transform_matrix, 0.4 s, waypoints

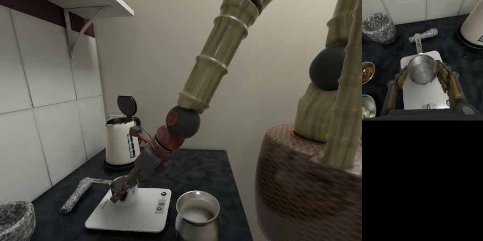R 370 489 84, 51 40 -76, 61 -80 -1, 76. Camera -79 620 400, 77 -59 -25, -61 -79 -1
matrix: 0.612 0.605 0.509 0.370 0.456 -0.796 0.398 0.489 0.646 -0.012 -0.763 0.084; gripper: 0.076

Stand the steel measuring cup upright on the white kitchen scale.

matrix: 0.613 0.606 0.506 0.369 0.456 -0.795 0.399 0.488 0.645 -0.014 -0.764 0.081; gripper: 0.067
